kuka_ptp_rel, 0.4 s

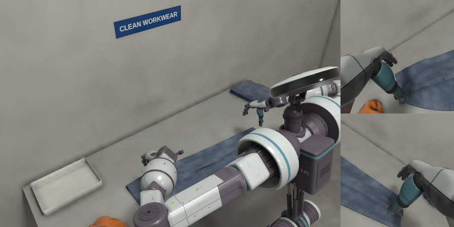R joints 47 89 -55 141 34 -57 69, 483 -341 1045, 11 1 -99, 99 1 11, 110, tips 21 -8 153, 30 123 155, 5 123 155. L joints 51 89 -59 133 35 -53 67, 528 401 1026, 11 1 -99, -99 -7 -11, 110, tips 21 7 153, 30 -123 154, 6 -123 155. Torso joints 550. Base. Camera -425 934 2176, 67 -46 -58, -59 -80 -4

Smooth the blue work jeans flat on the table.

R: PTP_REL {A1 6.02, A2 -15.31, A3 -1.34, A4 -3.73, A5 7.06, A6 -16.28, A7 -5.19}
L: PTP_REL {A1 2.42, A2 -8.81, A3 1.02, A4 -5.01, A5 8.29, A6 -10.50, A7 -5.65}
L: GRIP(110.1)
